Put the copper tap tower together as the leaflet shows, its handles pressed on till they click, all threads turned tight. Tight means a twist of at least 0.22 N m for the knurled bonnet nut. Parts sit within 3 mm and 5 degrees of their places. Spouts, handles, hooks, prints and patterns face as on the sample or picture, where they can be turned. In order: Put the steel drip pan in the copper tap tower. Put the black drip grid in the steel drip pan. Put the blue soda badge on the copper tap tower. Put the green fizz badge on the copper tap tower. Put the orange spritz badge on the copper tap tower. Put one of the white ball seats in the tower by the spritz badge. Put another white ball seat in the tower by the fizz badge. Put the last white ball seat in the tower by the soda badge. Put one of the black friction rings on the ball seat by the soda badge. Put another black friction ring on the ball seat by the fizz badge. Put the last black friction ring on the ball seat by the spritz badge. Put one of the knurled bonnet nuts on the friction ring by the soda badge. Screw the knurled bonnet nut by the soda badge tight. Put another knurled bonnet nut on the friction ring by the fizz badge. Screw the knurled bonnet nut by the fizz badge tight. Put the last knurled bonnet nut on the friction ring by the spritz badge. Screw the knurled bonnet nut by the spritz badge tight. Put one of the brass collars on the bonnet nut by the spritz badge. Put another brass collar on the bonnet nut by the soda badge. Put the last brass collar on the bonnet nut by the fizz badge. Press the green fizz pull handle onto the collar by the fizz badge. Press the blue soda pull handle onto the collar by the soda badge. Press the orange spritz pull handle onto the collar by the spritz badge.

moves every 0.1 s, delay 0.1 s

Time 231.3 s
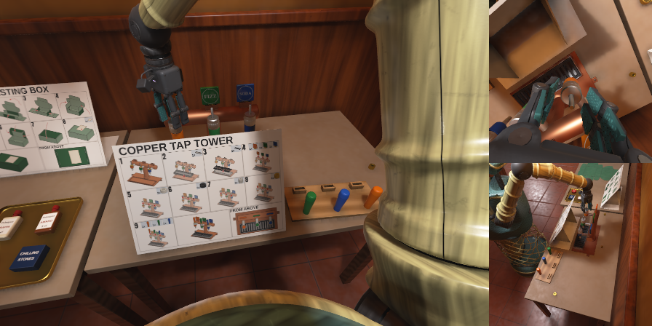C545 R445585388499600500422500562050e532469324

R491474503500495500500
R481488507500491499500
R474499510500486499487
R469509512499483499500
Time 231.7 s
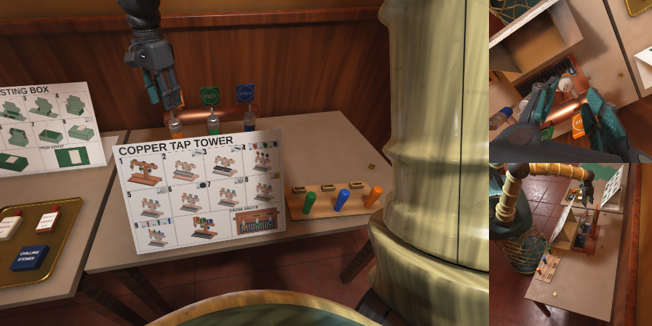C544 R439576390500600500416500554050e529471326

R467515512499482499500
R468521512500482500500e479524526
R469524511501482501500e481525526
R471527512501481501500
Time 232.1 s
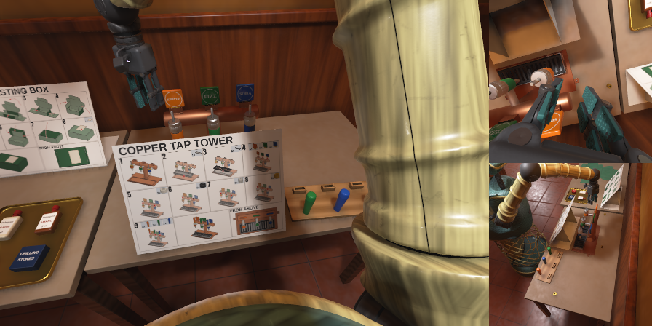C545 R426583395501600499404501529037e519481337

R472529512500481501500
R472530512500482501500
R474531513500482501500
R475532512500481501500
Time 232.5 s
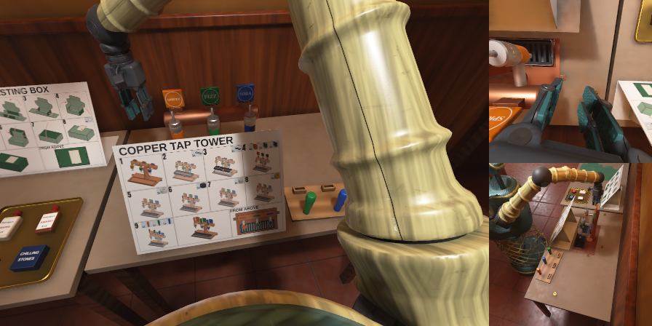C545 R413596400500600499400501502037e510494346

R475533513501481501500e481534520
R474533513501482501500e481535519
R475534513501482501500
R475535513501482501500
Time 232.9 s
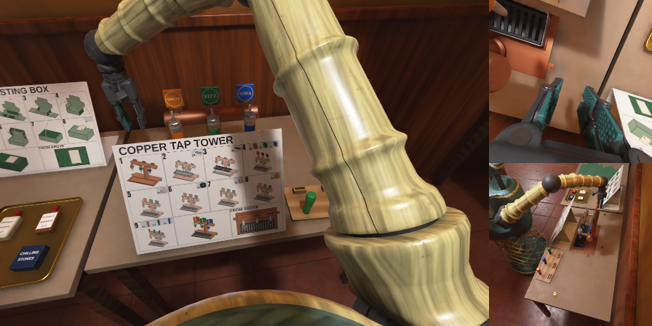C545 R402610406500600499404500474037e500509354

R474535513500481501500
R473536513500481501500
R474538513501482500500
R477538511501485500500e478541507
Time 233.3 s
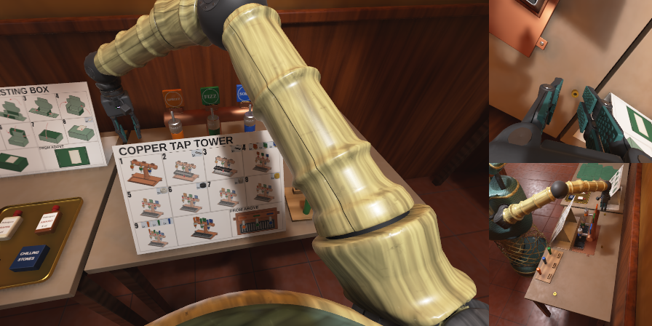C545 R391626411500600498415499448037e489527359

R481536508501488500500e483537505
R490529505501493501500e490525504
R496519501501497501500e496513503
R500507501
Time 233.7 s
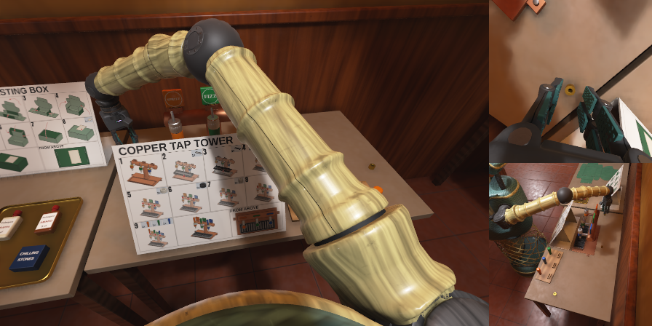C545 R384640414500600499424499435037e484539361

R501502500
hold
hold
R500506500
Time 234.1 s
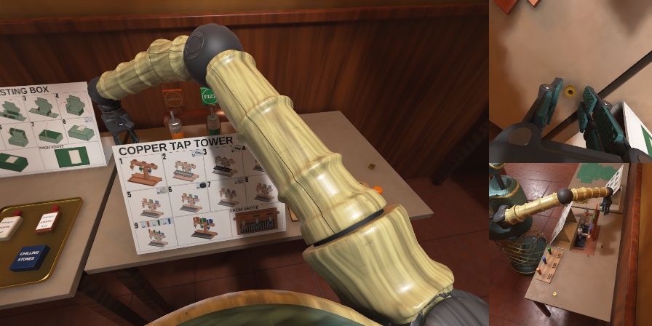C545 R385642414499600499424499435037e484540361

R500513500
R499516500
R500513500
R500506500
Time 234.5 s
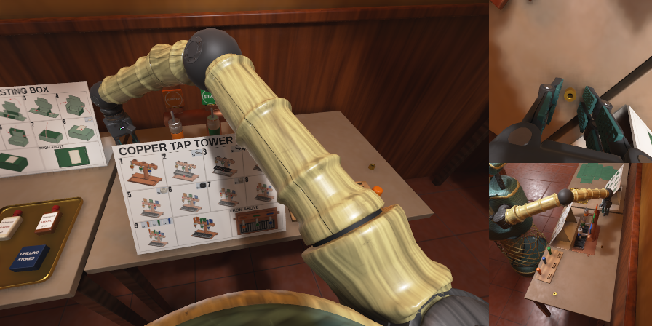C545 R384647414499600499424499435037e483543361

R500501500
hold
R500500499500500500463
hold
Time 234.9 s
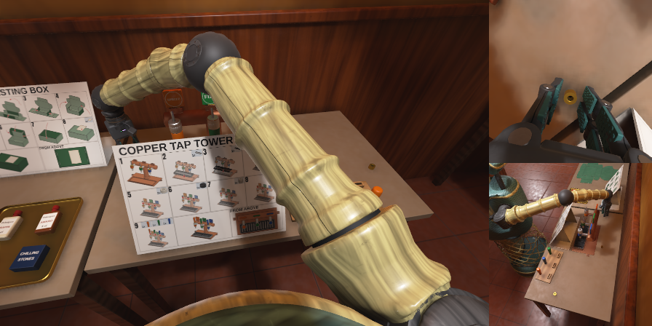C545 R384648414499600499424499435037e483543361

hold
hold
hold
hold
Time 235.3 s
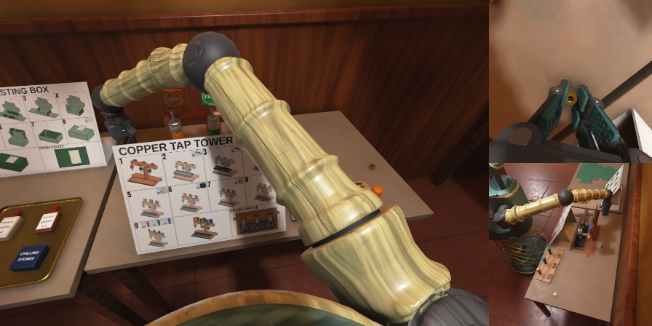C545 R384648414499600499424499435017e483543361

R501490499
R502478499
R508465497
R514458494500500501500e522468500
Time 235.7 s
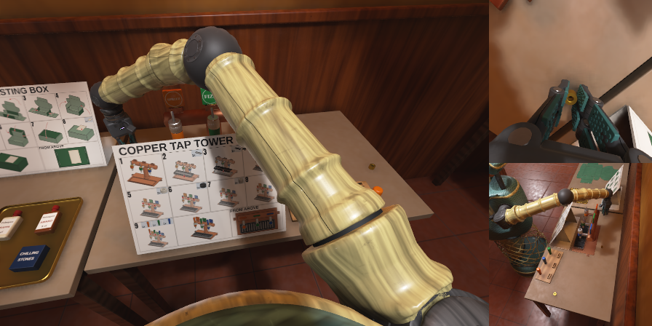C545 R385642414499600499424499435017e485537361

R521455492
R528456490499500501500
R530458487
R530460486499499501500
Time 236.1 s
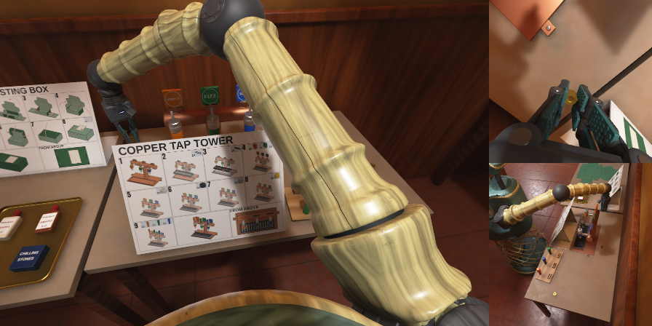C545 R395623410497600500424498435017e500519360

R530460486e536465494
R531460485e536468493
R531460484499500499500e534469490
R531461484e532470488
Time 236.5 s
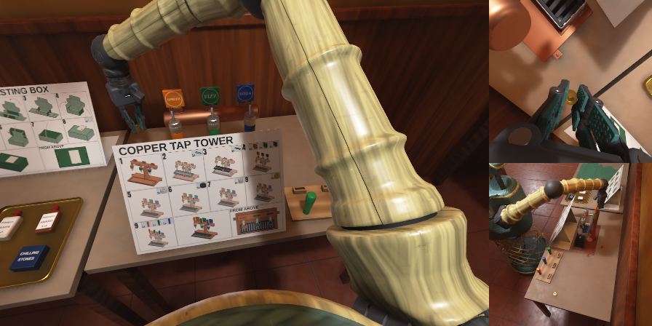C545 R408605404496600500424497435017e515504356

R532461484500500498500e532471487
R533463484
R535464483499500498500
R536466483
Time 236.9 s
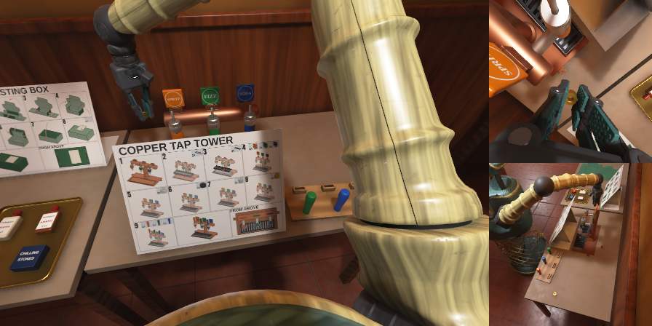C545 R422589397498600500424498435017e531491349

R537470483
R539476483e539482486
R535484485500501498500e534487489
R527492488
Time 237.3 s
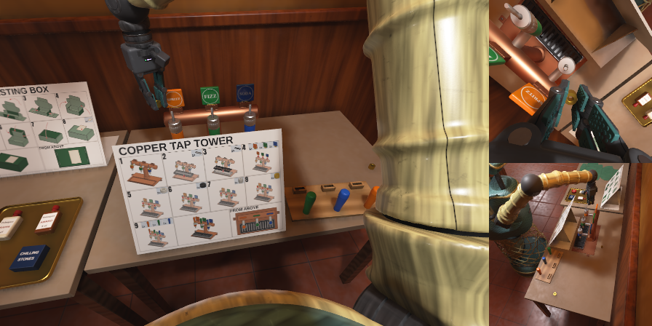C545 R439577390498600500424499435017e547483343

R516501492
R507507497
R502506499
hold
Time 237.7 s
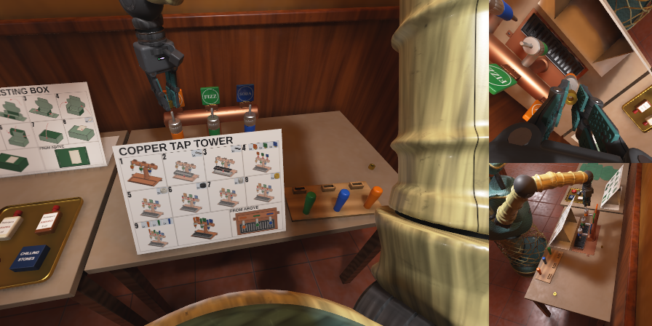C545 R445578388500600500424500435017e551482342

hold
hold
R500503500
R500507500
